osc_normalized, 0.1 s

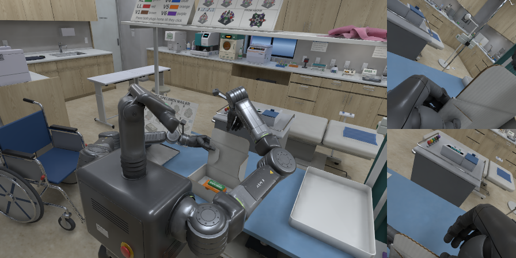R 581 -16 322, -2 20 -98, 100 0 -2, 14, tips 15 32 124, 21 61 125, 4 61 126, -12 61 122, -27 63 109. L 562 47 192, -8 -97 -25, -100 7 4, 2, tips 15 -40 122, 20 -57 124, 4 -58 125, -12 -58 121, -27 -58 109. Base. Camera -323 -386 788, 75 48 -45, 55 -83 4

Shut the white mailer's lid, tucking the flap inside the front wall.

[0.027, -0.022, -0.039, -0.026, -0.006, -0.032, 0.74, 0.000, -0.014, 0.006, 0.000, 0.000, 0.000, 0.000, 0.000, 0.000, 0.000, 0.000, 0.000, 0.000, 0.000, 0.000, 0.000, 0.000, 0.000, 0.000, 0.000, 0.000, 0.99, -0.001, -0.004, -0.006, 0.000, 0.000, 0.000, 0.000, 0.000, 0.000, 0.000, 0.000, 0.000, 0.000, 0.000, 0.000, 0.000, 0.000, 0.000]
